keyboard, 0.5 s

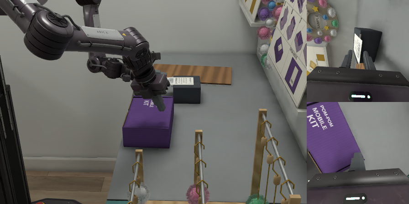R 13 628 1232, 36 91 21, 87 -24 -44, 0. L 25 682 1590, 98 21 -7, -21 98 1, 30. Base. Camera 767, -1 44 90, 100 2 0

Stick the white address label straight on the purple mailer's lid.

L> d8 f2 x30
